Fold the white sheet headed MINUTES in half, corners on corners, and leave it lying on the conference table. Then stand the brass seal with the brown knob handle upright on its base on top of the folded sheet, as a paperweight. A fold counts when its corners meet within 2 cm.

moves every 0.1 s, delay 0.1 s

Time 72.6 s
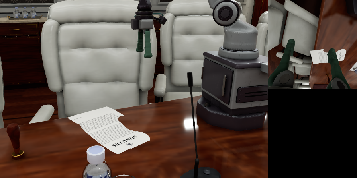C520 R512551494501600500524499403100

hold
R498502497
R496504493500498500500
R492509485500497500500
R488514477500495500500
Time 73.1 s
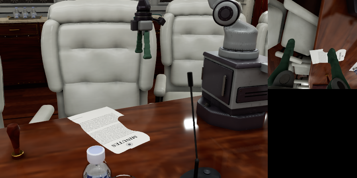C520 R511552492501600500526500403100

R483519469500494500500
R480522464500492501500
R479524461500492501500
R478524460499492500500
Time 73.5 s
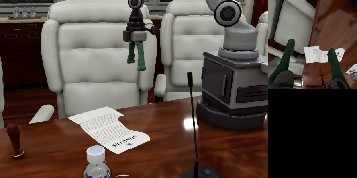C520 R504561479501600500535500406100

R478524460499492500500
R478524460499492501500
R479524461499491501500
R478524460500491501500
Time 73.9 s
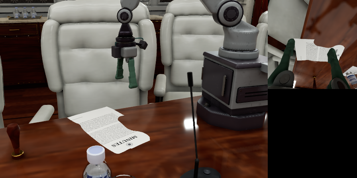C520 R494571462501600500546500411100

R478524460500492501500
R478523460499492501500
R480522464499492501500
R482520468499493501500
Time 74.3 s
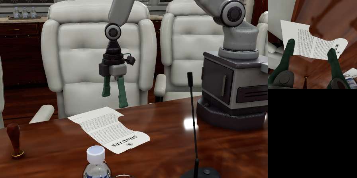C520 R485581445500600500557500418100

R486515475499495500500
R491510483500497500500
R495505491500498501500
hold
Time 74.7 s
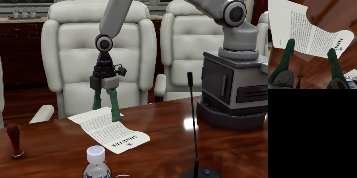C520 R480587435500600501562500422100

hold
hold
hold
R500501500
R500504500
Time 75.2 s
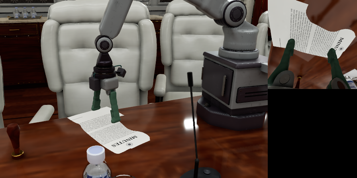C520 R480588435499600500563500422100

R499509501
R499516501
R498520502
R499518501
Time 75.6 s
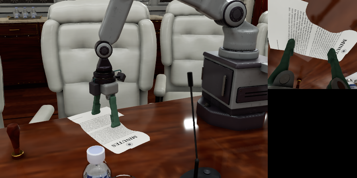C520 R479593435500600500562500422100

R499513501
R500509500
R500507500500500500495
hold
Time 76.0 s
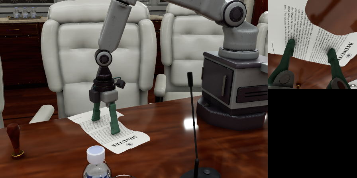C520 R479598436500600500562500422099

R499501501500500500493
hold
R499501501500500500490
R499501501500500500490
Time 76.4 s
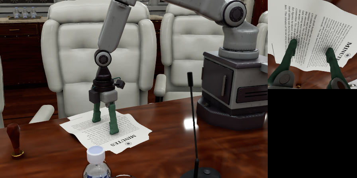C520 R479598436500600500563500422087

R500502501501500500490
R500501501500500500490
R500501502500500500490
R500501502500500501492
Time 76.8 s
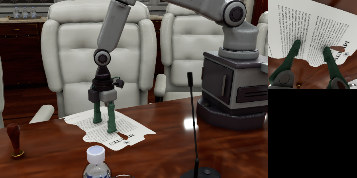C520 R478598436500600500562500422070

R500501501500500500490
R500501502501500500490
R500501502501500500490
R500501501500500500490
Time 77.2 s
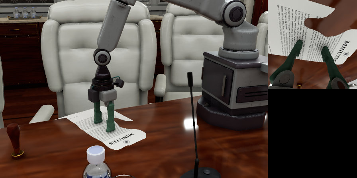C520 R478597437500600500563500422056

R499501501500500500490
R499501502500500500490
R499500502500500500490
R499500502500500500490
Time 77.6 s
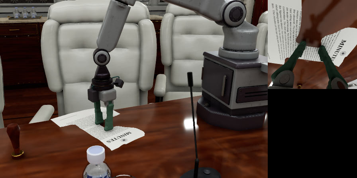C520 R478597437500600500562500422037

R499500501500500501485
hold
R500499501500500500488
R499499501
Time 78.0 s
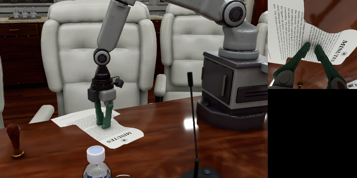C520 R477597437499600500562500422012

R499500501500500500494
R500500501
R500499501
R500497500
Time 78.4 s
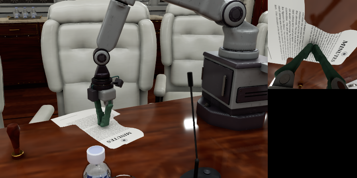C520 R477597438500600500563500422000

R500496500
R500493500
R499488500501500500500
R497480501502501501500
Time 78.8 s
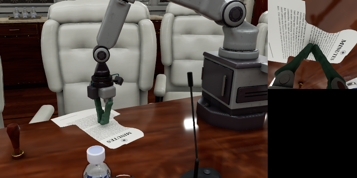C520 R477595438500600500562500422000

R495473502503502502500
R490470503506505504500
R485470504509507506500
R482471504511508507500
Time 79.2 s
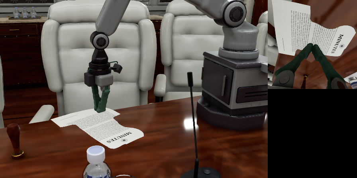C520 R474583439495600507558508419000

R482472504512509507500
R483475504512508507500
R486479503510507507500
R490485502507505505500
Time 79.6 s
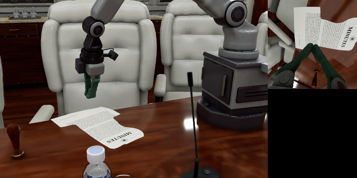C520 R466572441487596525547528416000

R494491501504503503500
R498496501502502501500
hold
hold
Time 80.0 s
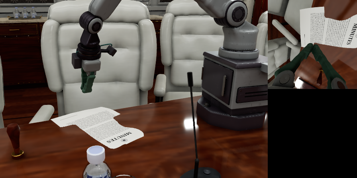C520 R464568441484594531542534416000

R500501500
hold
hold
R502504500498498499510
R504509500497497498536
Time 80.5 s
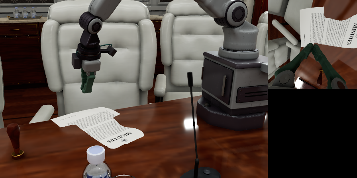C520 R464569441485594531542534416000

R507518500494495496500
R511526500491492494540
R513531499488490492534
R515533499488490492540
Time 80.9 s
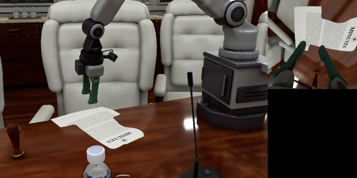C520 R467576441488597521550524417048

R514535499488490492532
R513535500489491493513
R508531500493494495500
R503525500497497498500
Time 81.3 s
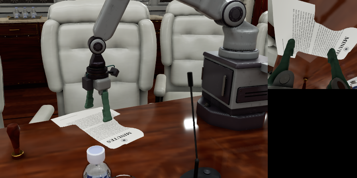C520 R473591441498600503563503422100

R501518500
R500511500
hold
hold
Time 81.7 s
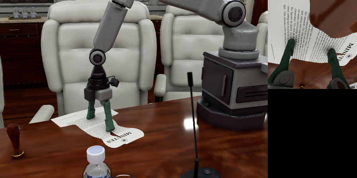C520 R474598441500600500565500424100

hold
R501503499500500501492
R501503499500500501490
R501502499
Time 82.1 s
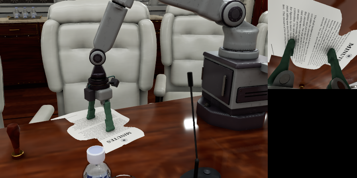C520 R474598441500600499565500424095

R501503500501500500490
R501503500
R502503500501500500490
R502503499501500500490
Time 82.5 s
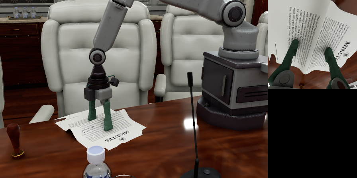C520 R474598440500600500565500424078

R502503499500500500490
hold
R502503500
hold
hold
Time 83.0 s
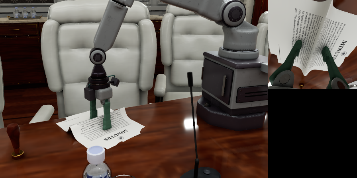C520 R474597440500600499565500424063

R501502501501500500490
R501502501501500500490
R500502501500500500490
R500502501500500500490
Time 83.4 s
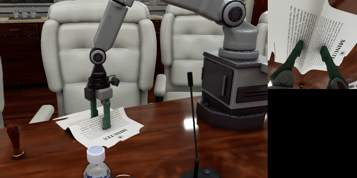C520 R475597440500600500565500424053

R500502501501500501490
R500502501501500500490
R499502502500500500490
R499502502500500500490
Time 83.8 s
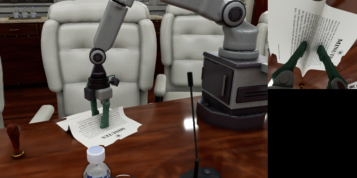C520 R474598441500600500565500424031

R499502502500500500490
R499501501500500500490
R500501501500500501490
R500501501501500501487
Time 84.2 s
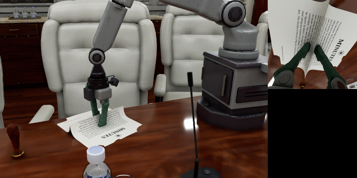C520 R474598441500600500565500424011

R499500501
R499499501
R500498501
R500496500
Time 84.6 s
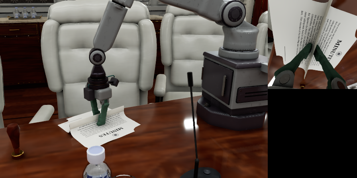C520 R474598442500600500565501424002

R500492500
R500487500
R498479500501501500500
R496472500502502501500
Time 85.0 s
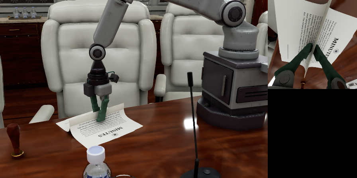C520 R474594442499600501564501424002

R493469500506505504500
R490470500510508506500
R487471499512509508500
R487472499512510508500
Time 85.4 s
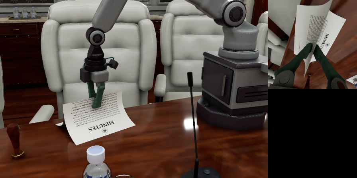C520 R470581442493599511557513419002

R488474499511510508500
R489478500509508507500
R492485500507506505500
R495491500504504503500
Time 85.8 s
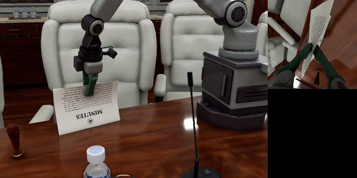C520 R465570442485595527545531416002

R498496500502502501500
hold
hold
hold
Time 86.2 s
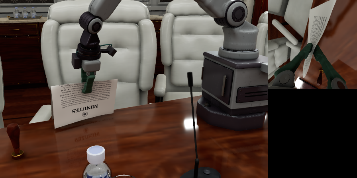C520 R464569441484594530542534416002

hold
hold
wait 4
R501502498502500501500
R503504494505500502500
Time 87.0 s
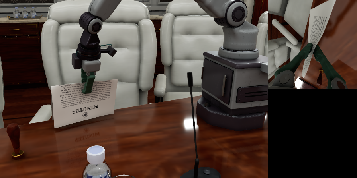C520 R464569441484594531542534416002

R506508489508500504500
R508511485511500506500
R510513482514500507500
R510513481516500508500
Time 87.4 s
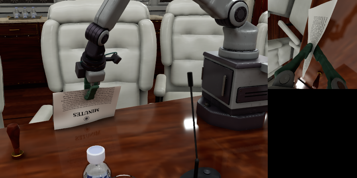C520 R467573436478588543539548422002

R509513482516501508500
R508512483516501508500
R508513484516500508500
R508514485516500508500
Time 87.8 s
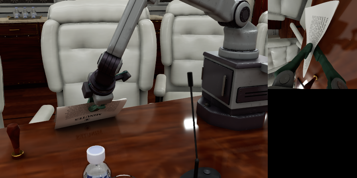C520 R471578429469572563532570436002

R507515486516500509500
R507515487516500509500
R506515489515500508500
R505514491513500506500
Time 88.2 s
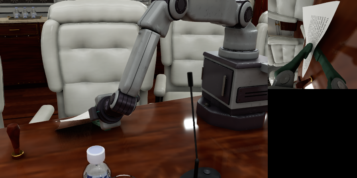C520 R474584423461550577522587455002

R504510494509500504500
R503506497506500503500
R501503499
hold
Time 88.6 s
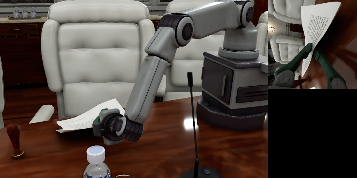C520 R475588421459537583517593466002

hold
hold
hold
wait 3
R499500500498500499510
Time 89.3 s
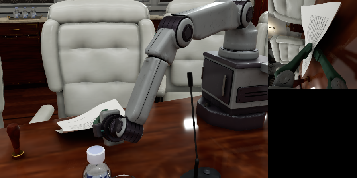C520 R475588420459538583517593466002

R499500501496500498533
R498501502492500496500
R499502503488500494522
R500502501485500492500
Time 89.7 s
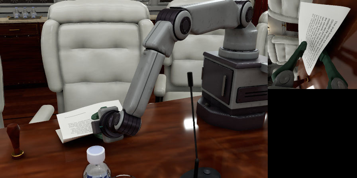C520 R474588421460546579521589458038

R501504497483499492507
R502504493483500492500
R504503490484500491500
R506501488485500492500
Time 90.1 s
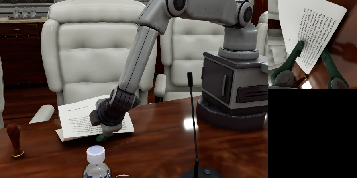C520 R475590419467569565531573439052

R506500488486500493503
R505500491489500495500
R503501494493500497500
hold
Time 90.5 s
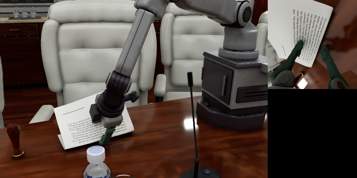C520 R478590415474582551536557427055

hold
hold
hold
hold
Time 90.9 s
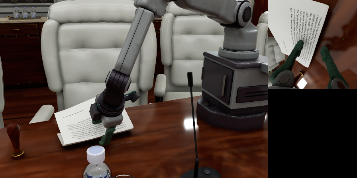C520 R478590415474583550537556426055

hold
hold
hold
hold
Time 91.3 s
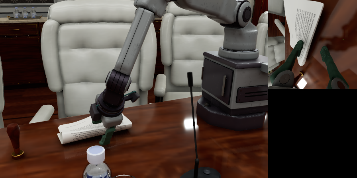C520 R478590415474583550537556426055

hold
hold
hold
hold
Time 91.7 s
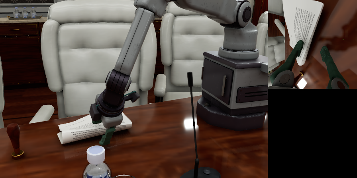C520 R478590415474583550537556426055

hold
hold
hold
R501494499499500499500
R501486499498500498503
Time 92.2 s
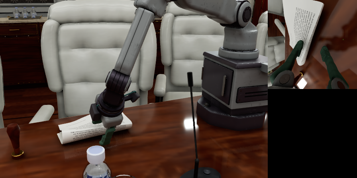C520 R478590415474583550537556426055

R500473498495500497500
R499463496493500498504
R491461492490502501500
R480466489487504504500
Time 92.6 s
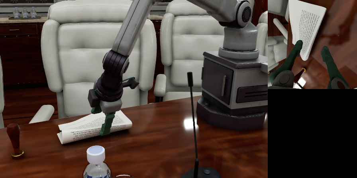C520 R478580413477587544538550422059

R471478487486505507500
R465489485487506509500
R463496486487507511500
R463497486486507511500
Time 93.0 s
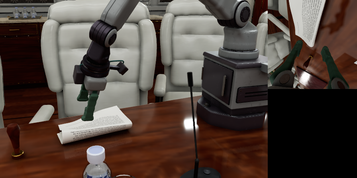C520 R466570408471591529528537411059

R463496488486507511500
R463495489487507512500
R462495490487507512500
R463495490486506511500
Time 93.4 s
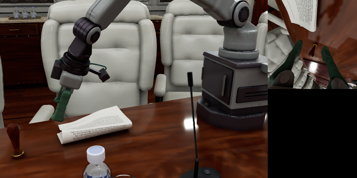C520 R450568403458590515513522403059

R466495493487505511500
R470496494489505510500
R478498496492503507500
R486498498495502504500
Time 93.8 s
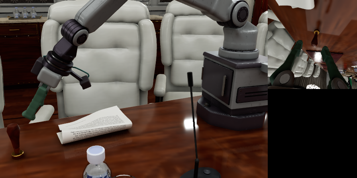C520 R436566399446584503502505400059

R494499499497501502500
R498499499
hold
hold
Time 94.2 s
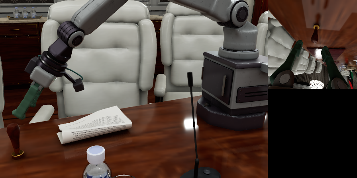C520 R432566399443582500500500400059

R498505499500500501500
R494510498500500503497
R488519496500499505500
R483526495500499506491
